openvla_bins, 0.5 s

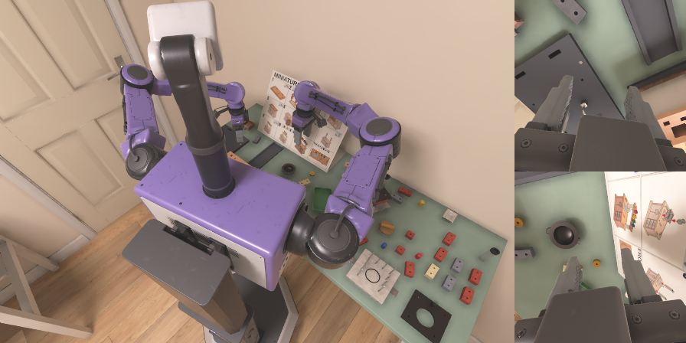R 184 -140 1032, 5 62 78, 69 -59 42, 51. L -78 -168 1121, 4 63 78, 11 77 -63, 66. Base. Camera 865, -5 -63 -78

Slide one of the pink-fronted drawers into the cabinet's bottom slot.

128 128 128 128 128 128 138 131 93 172 125 83 72 180 128 128 128
